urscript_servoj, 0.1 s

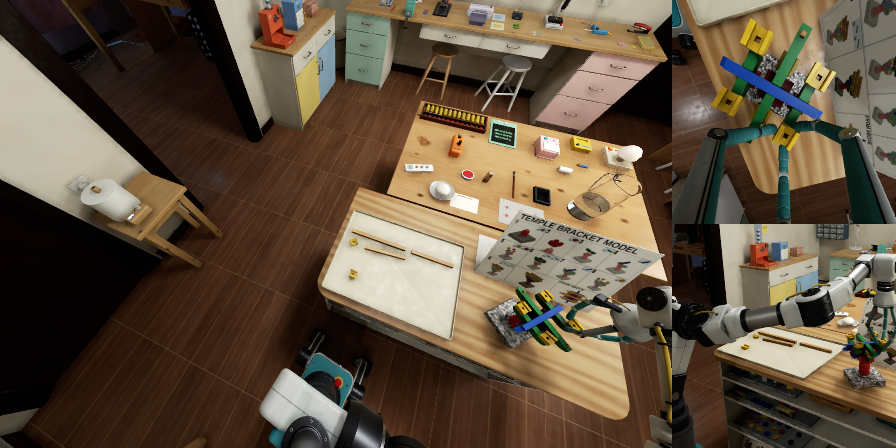R joints 136 64 -114 79 101 -99 50, 621 -567 189, 2 -2 -100, 79 -61 3, 29, tips 0 -19 199, 21 10 200, -18 10 199. Torso joints 193. Base. Camera 219 22 933, 41 25 -88, 50 -87 -1
servoj([2.3783, 1.1237, -1.9913, 1.3782, 1.7625, -1.7233, 0.8772])
rq_move(213)
set_thumb([0.000, -0.019, 0.199])
set_index([0.021, 0.010, 0.200])
set_middle([-0.018, 0.010, 0.199])
set_torso([0.193])
set_base([0.000, 0.000, 0.0000])

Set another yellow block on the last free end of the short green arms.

servoj([2.3713, 1.1269, -1.9915, 1.3841, 1.7605, -1.7157, 0.8796])
rq_move(235)
set_thumb([0.000, -0.018, 0.198])
set_index([0.014, 0.009, 0.198])
set_middle([-0.013, 0.008, 0.198])
